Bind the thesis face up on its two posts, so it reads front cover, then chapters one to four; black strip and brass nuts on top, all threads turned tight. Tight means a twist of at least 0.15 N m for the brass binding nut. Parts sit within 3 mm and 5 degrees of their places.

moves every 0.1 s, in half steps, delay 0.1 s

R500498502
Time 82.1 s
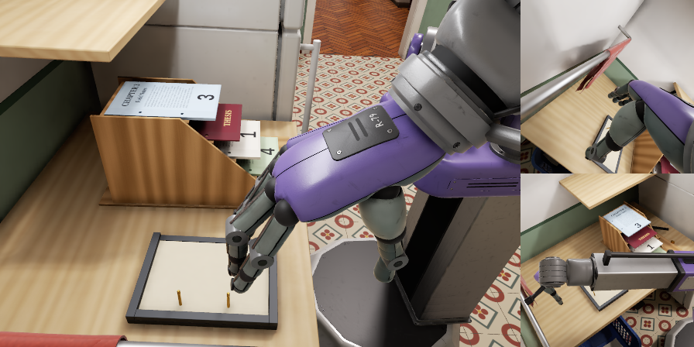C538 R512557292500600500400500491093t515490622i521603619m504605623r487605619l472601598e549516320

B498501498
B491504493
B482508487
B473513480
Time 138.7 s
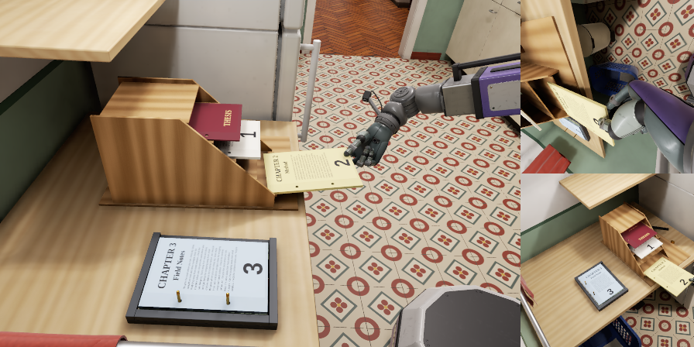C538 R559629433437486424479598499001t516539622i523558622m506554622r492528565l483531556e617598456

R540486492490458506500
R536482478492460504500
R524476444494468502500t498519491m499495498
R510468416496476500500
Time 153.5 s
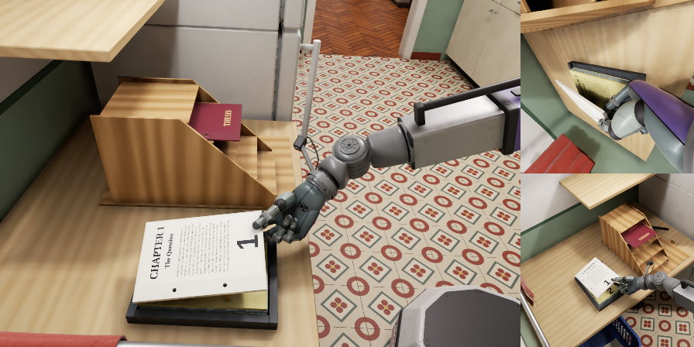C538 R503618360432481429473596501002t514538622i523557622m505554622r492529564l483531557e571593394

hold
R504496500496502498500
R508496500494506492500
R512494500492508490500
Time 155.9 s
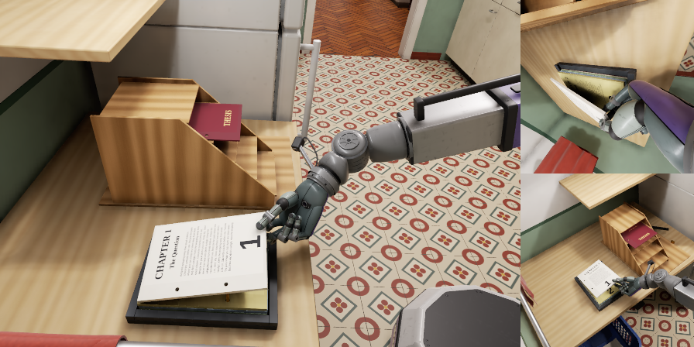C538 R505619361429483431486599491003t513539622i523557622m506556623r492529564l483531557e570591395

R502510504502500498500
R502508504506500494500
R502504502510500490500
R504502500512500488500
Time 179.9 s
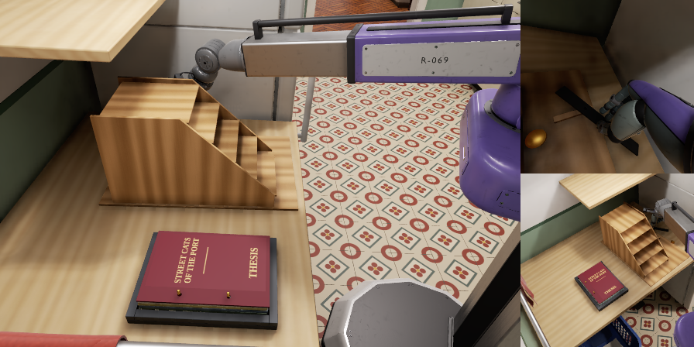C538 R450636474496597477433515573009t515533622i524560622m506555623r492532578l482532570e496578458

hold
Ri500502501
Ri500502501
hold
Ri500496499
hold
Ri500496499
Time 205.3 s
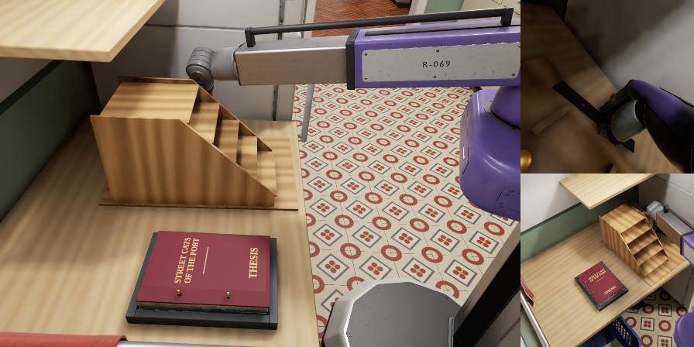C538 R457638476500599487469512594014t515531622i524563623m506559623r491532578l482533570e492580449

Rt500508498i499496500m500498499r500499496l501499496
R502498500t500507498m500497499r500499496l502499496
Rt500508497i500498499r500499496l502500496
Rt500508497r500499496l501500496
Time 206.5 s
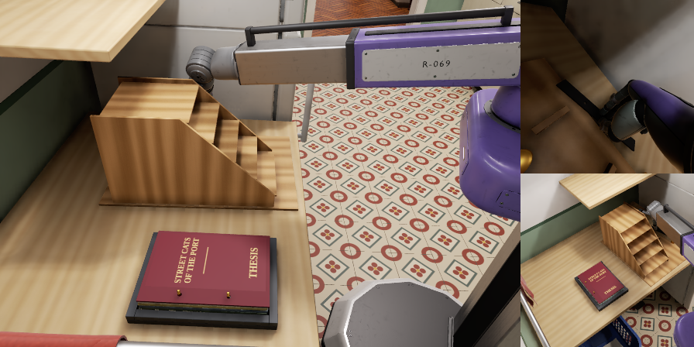C538 R457638476500599487469512594005t515539620i523556621m506561623r492529566l483531557e492579449

R502490500
R502486500
R502488500
hold
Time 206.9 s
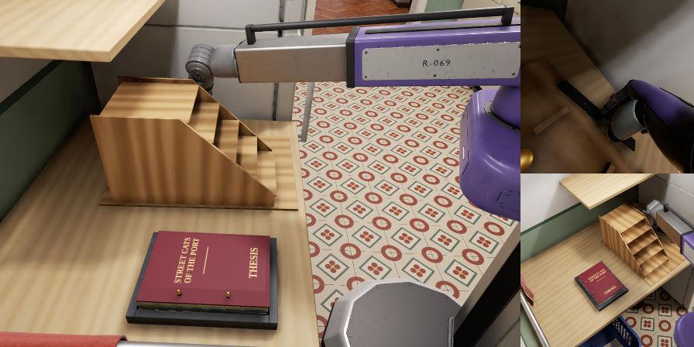C538 R457636476500599487469512594005t515539620i523556621m506561623r492529564l483531557e492578449

hold
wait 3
R504484502
R504466502
R510436504
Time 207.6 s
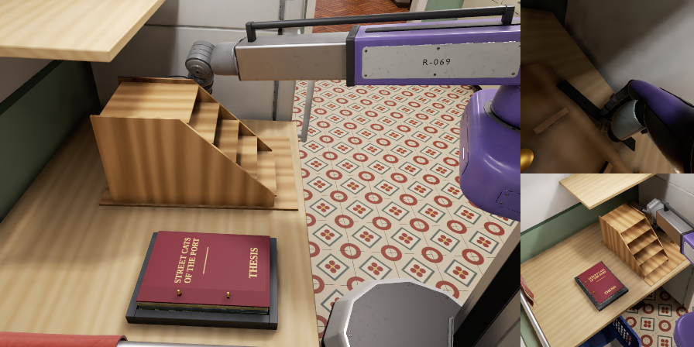C538 R457634476500599487469512594005t515539620i523556621m506561623r492529564l483531557e492577449

R518414508500496500500
R532396512500494500500
R542390514500490500500
R552388510500486500500
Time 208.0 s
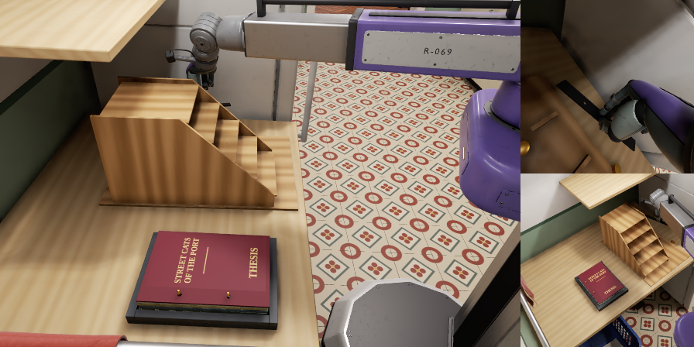C538 R461617477501599488467512594005t515539620i523556621m506561623r492529564l483531557e496564450

R556392504500482500500
R560394494500478500500
R560396482500472500500
R558402464502466500500
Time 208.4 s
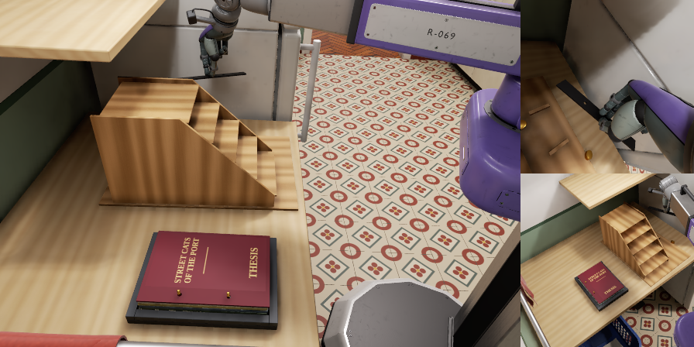C538 R472595477502599488454512588005t515539620i523556621m506561623r492529564l483531557e509545451

R554406448502462500500
R548418428502458500500
R542428414500452500500
R534442402500450500500
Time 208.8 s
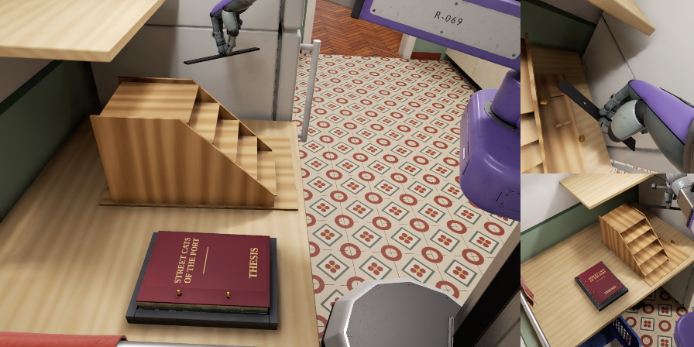C538 R482577466505599491432510573005t515539620i523556621m506561623r492529564l483531557e523530445

R526454392500448502500
R517466384500446502500
R511476382500446502500
R505486380500446500500
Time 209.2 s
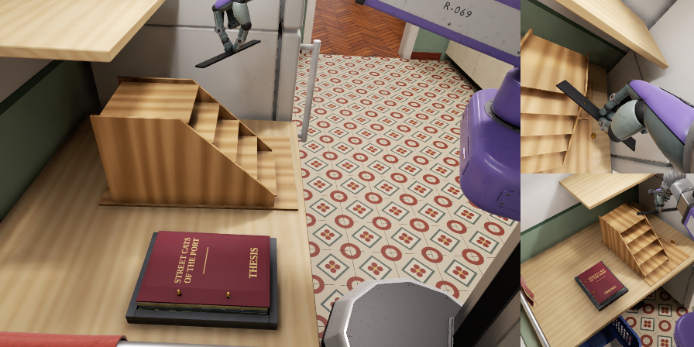C538 R487569444506600495410508544005t515539620i523556621m506561623r492529564l483531557e533523433

R503496378500446502500
R499504378498446502500
R497510380498446502500
R495516380498446502500
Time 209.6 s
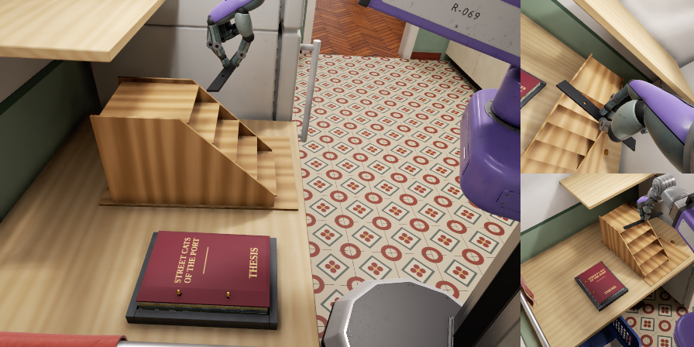C538 R487568420507600498401507509005t515539620i523556621m506561623r492529564l483531557e536522420

R493522378498444502500
R491530380498444502500
R491536382498444502500
R491540386496446502500
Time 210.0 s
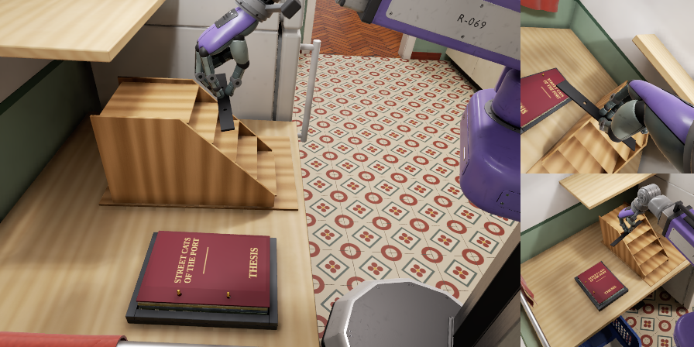C538 R486573396506600502405506471005t515539620i523556621m506561623r492529564l483531557e534526408

R490544388496444502500
R490550390496444502500
R490554392496444502500
R492560396496444502500
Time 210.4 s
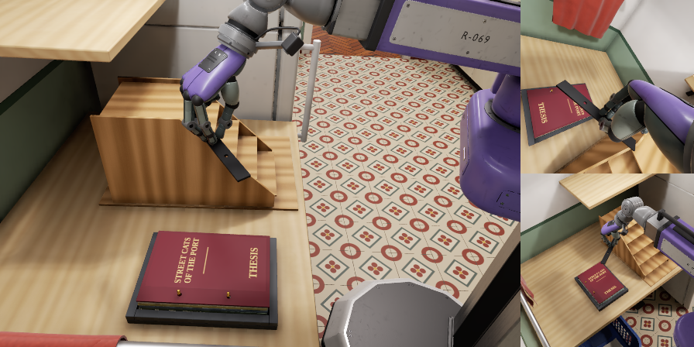C538 R484582374504600503423505437005t515539620i523556621m506561623r492529564l483531557e527533396

R492566400496442502500
R492572402496442502500
R492576406496442502500
R492582410496442502500
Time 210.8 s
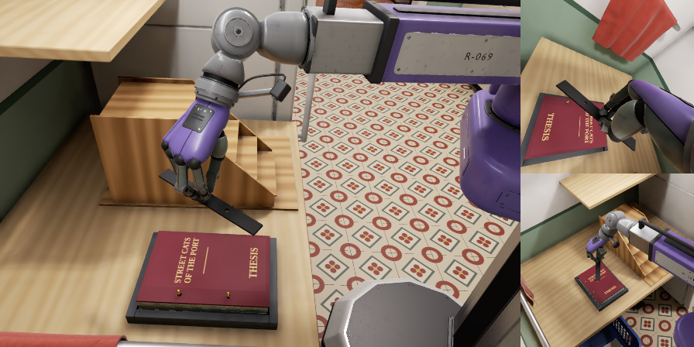C538 R482596354502600502453503412005t515539620i523556621m506561623r492529564l483531557e517544385

R494588418496442502500
R498590430496446500500
R500586446496454500500
R502568466498472500500
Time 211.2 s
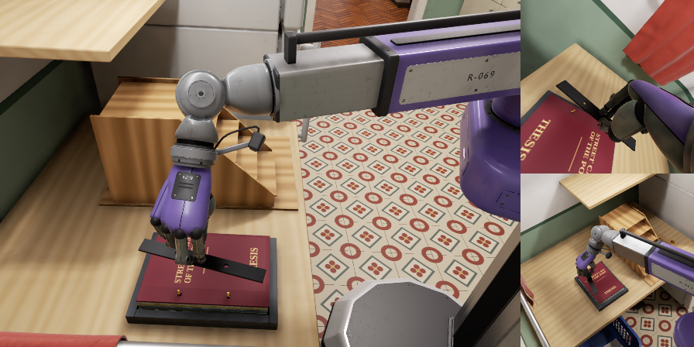C538 R481613338500600501490501401005t515539620i523556621m506561623r492529564l483531557e505558373

R502544486498488500500
R502520498
hold
hold
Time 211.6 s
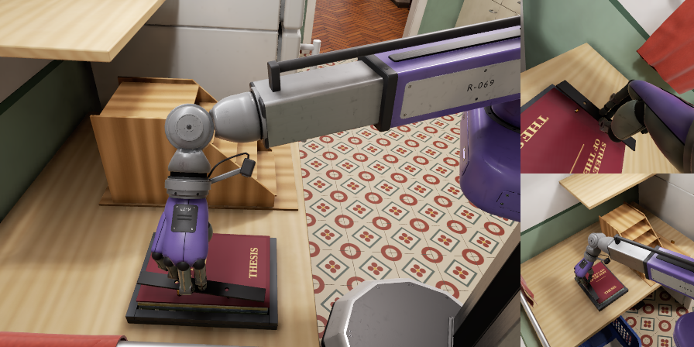C538 R480621335500600500499500400005t515539620i523556621m506561623r492529564l483531557e501567369

R502498500
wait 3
R502504504496494500500
R502508508492490498500
R500512510490486496500
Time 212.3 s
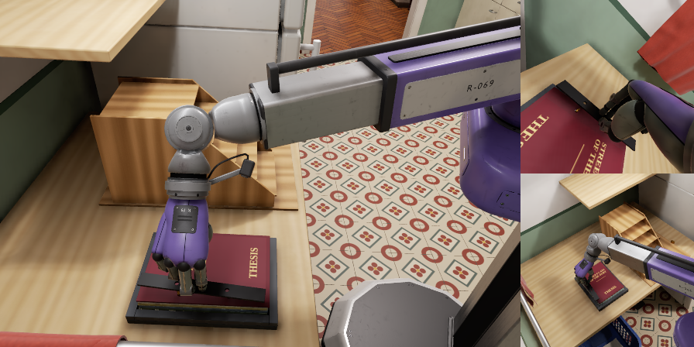C538 R481622335500600498501498400005t515539620i523556621m506561623r492529564l483531557e501568370

R500512508492486496500
R502514506494490498500
R502514502
R502512502
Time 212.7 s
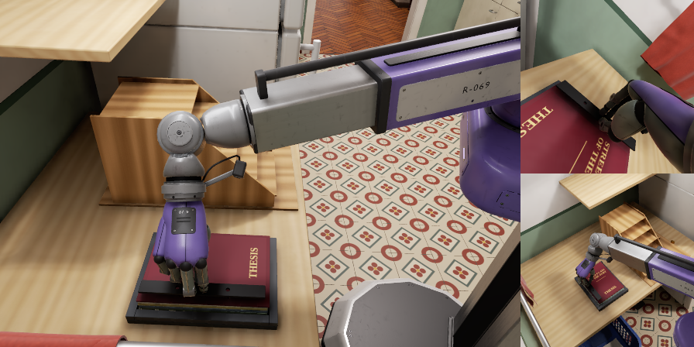C538 R480625336503600493509493401005t515539620i523556621m506561623r492529564l483531557e497572372

R502512500
R502512502
R502510502
R502506502
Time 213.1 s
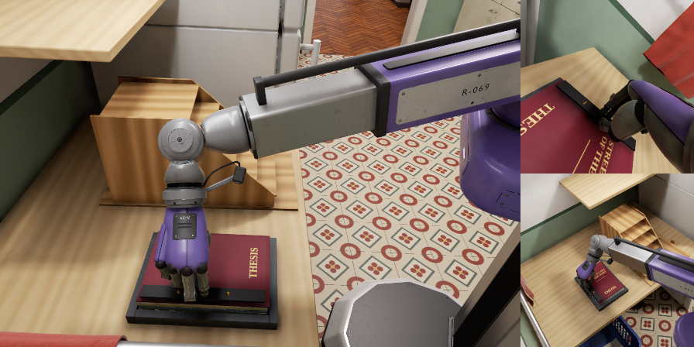C538 R480628336503600493509493401005t515539620i523556621m506561623r492529564l483531557e497575373

hold
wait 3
Rt501505498i500501501m500496498r500501500l500500502
Rt500497500i500506501m501501499r499501505
Rt500489501i501512501m501508500r499501506l500499509
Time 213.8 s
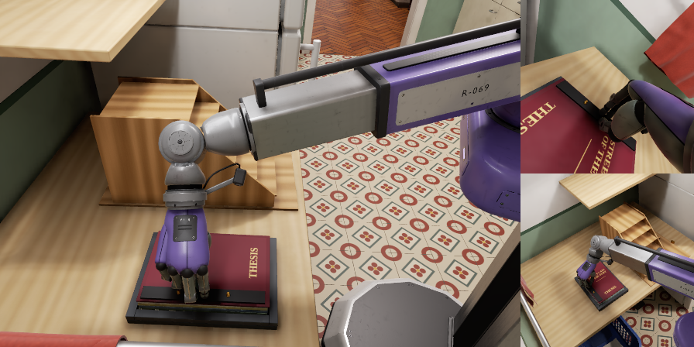C538 R481629336503600493509493401005t515539620i523556621m506561623r492529564l483531557e497575373

Rt500486502i501512501m500510501r499502512l500501512
Ri501509500m500508501r500502509
Rr500501506
hold
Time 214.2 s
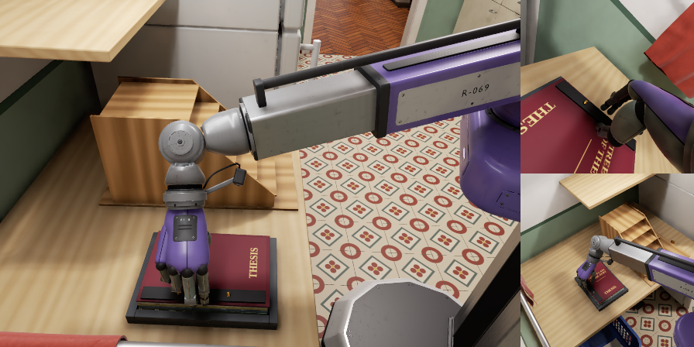C538 R481629336503600493509493401028t515527622i524569623m506570623r491531576l482531567e497575373

Rl500501502
hold
hold
Rl500500501
Rr500500499
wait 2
R502490502
R502480502
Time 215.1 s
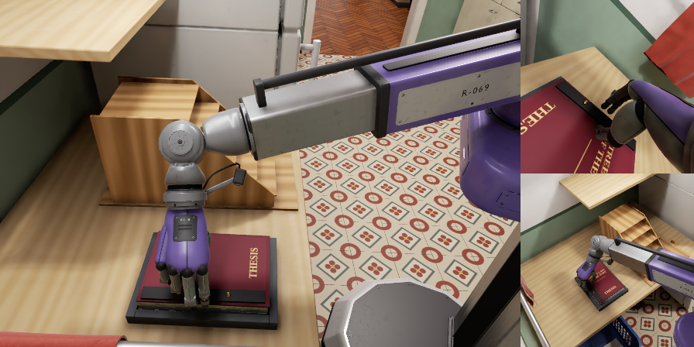C538 R481629336503600493509493401031t515525622i524571623m506571623r491531578l482532570e497575373

R502460500
R502442500
R502436500
R502450502
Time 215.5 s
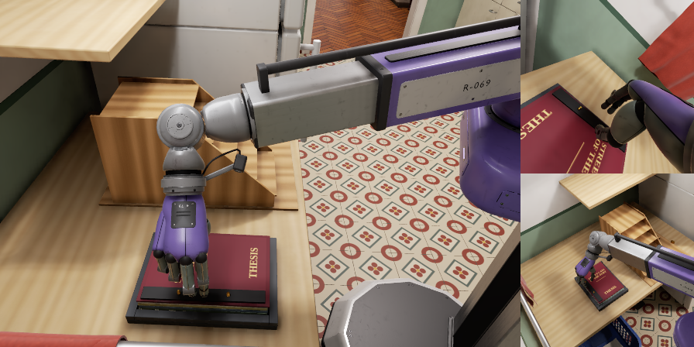C538 R481620336502600493509493401031t515525622i524571623m506571623r491531578l482532570e498569373

R500468502
hold
hold
hold
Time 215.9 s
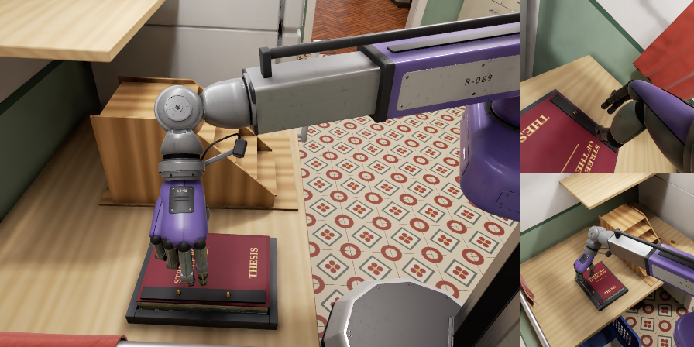C538 R480615336503600493509493401031t515525622i524571623m506571623r491531578l482532570e498564373

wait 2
Rt500499500i500501500
Rt499492502i498510501m499493497
Rt499480502i496521499m499481488
Rt500474501i494527497m499471475
Rt501476499i495523495m500475470
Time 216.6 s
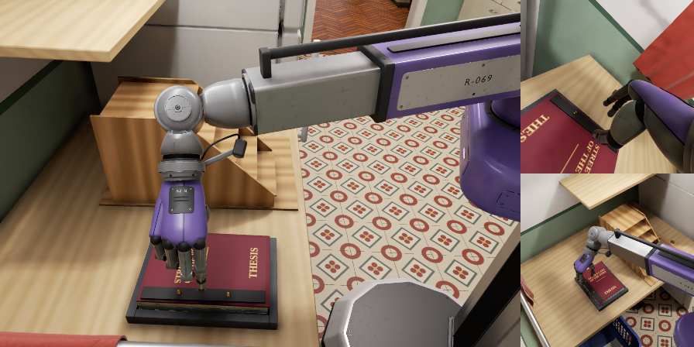C538 R480615336503600493509493401044t514512624i522586623m506557616r491531578l482532570e498564373

Rt501483498i495513496m501485477
hold
Rm501498495
hold
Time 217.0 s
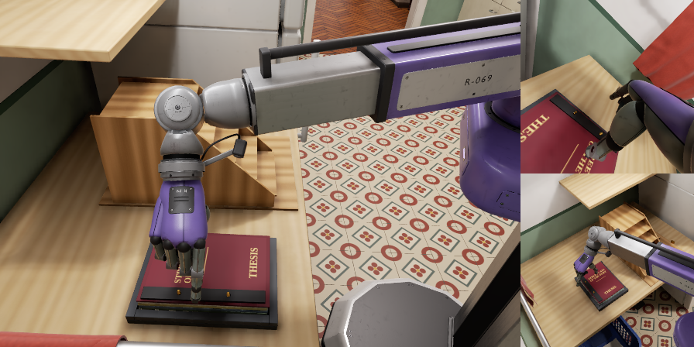C538 R480615336503600493509493401064t515491622i516603619m506537589r491531578l482532570e498564373

R504496508t500503500i500497501
R504492520t500507500i500494502
R508484542500502500500t500510500i500491503
R512478568500504500500t500510500i500490503
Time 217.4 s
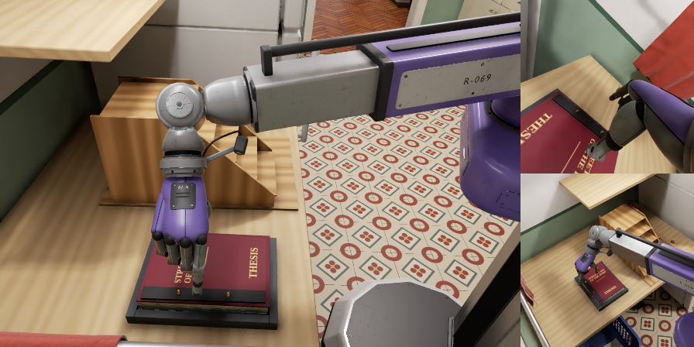C538 R481614339502600493509493401058t515495622i516599620m506537587r491531578l482532570e498563374

R518474592500508500500t500509497i500490498
R524474606500512500500t499511489i499492494
R526472612502516500500t500510488i500492489
R529472614502518498500t501508488i501492486
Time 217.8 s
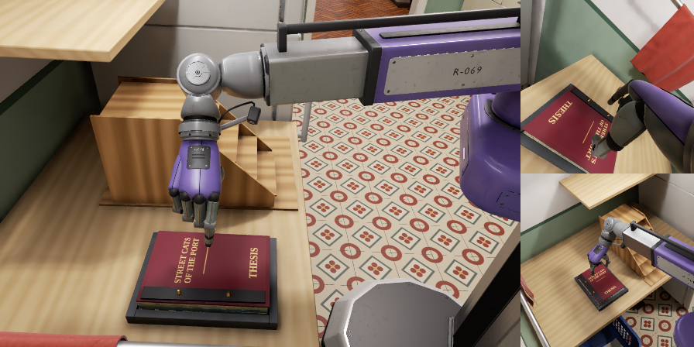C538 R484609357502600493502493400037t515509616i515587618m506536587r491531578l482532570e503559389

R529472614502520498500t501508492i501490489
R529474616502524500500i501491494
R528476612502526500500t500505497i500496498
R531478614504530500500t501504498i501497500
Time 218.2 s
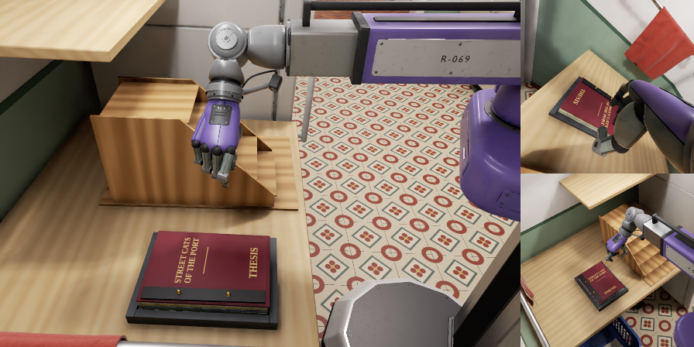C538 R490604380501600493487493401022t516518606i516575605m507536587r491531578l482532570e513555408

R531480616504532500500t500503499i500497499m500500499r500500499
R529482618504536500500t500501500i500498500
R527486616502538498500t500501500
R527488618502540498500
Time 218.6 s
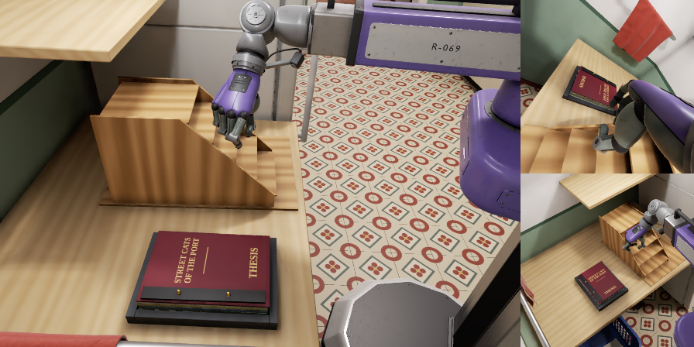C538 R495600402499600494464494407018t517522605i517573605m507536586r491531578l482532570e525551425

R525494618504544498500m500500501
R521498618504548500500
R517504618504550500500
R513510618504552498500
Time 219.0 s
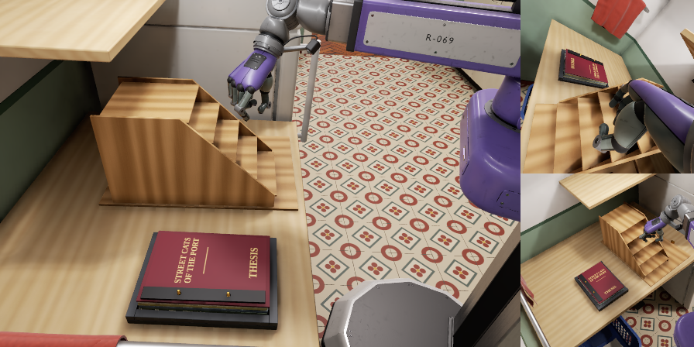C538 R499599426498600495437495422017t517522605i517573605m507536587r491531578l482532570e537550441

R507520618504554498500
R501530616504556498500
R492540610504556498500
R486552604504554498500
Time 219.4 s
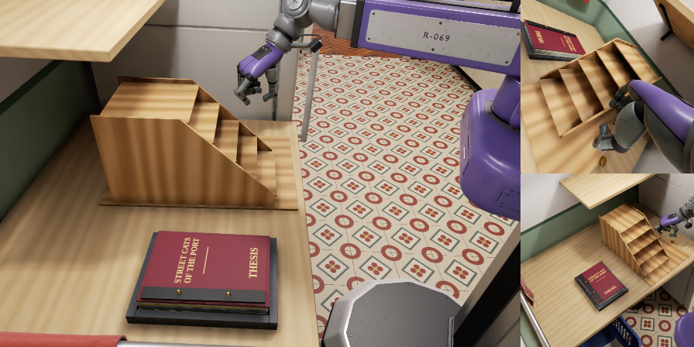C538 R501604449499600497413497451017t517522605i517573605m507536587r491531578l482532570e544553453

R478564596504552498500
R472574586504548498500
R470582570504540498500
R472586554504530500500
